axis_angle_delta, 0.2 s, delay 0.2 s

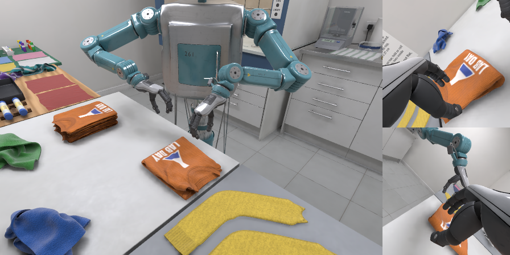R 385 -103 940, 16 36 -92, 38 84 39, 54, tips 15 12 124, 21 82 125, 4 82 125. L 498 76 931, 11 -4 -99, -82 56 -11, 55, tips 15 -12 124, 21 -82 125, 4 -82 125. Base. Camera 1145 164 1364, -83 -16 -54, -19 98 0

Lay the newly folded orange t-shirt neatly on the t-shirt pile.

right position: 5.3 -4.5 -0.4; rotation: 0.88 -0.44 0.18 3.0; gripper: 5.5; thumb: 0.0 0.0 0.0; index: 0.0 0.0 0.0; middle: 0.0 0.0 0.0
left position: -1.7 -2.9 -0.2; rotation: -0.16 -0.35 0.93 16.9; gripper: 5.5; thumb: 0.0 0.0 0.0; index: 0.0 -0.1 0.0; middle: 0.0 0.1 0.0
base: 0.0 0.0 0.0
